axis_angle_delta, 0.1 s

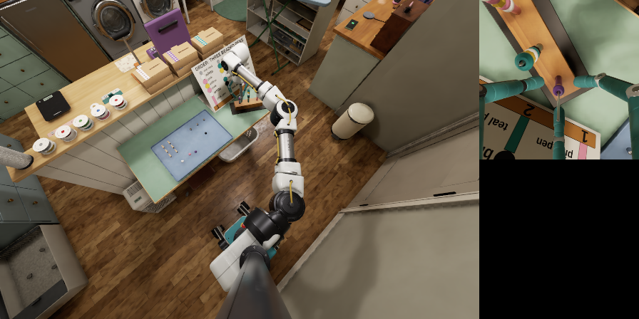R 695 -542 102, 0 0 -100, -2 100 0, 44, tips 0 -29 200, 25 14 200, -24 14 200. Base. Camera 130 -47 952, 27 -23 -93, -66 -75 0

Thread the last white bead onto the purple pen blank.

position: 0.0 0.0 3.7; gripper: 4.6; thumb: 0.0 0.0 0.0; index: 0.0 0.0 0.0; middle: 0.0 0.1 0.0
base: 0.0 0.0 0.0
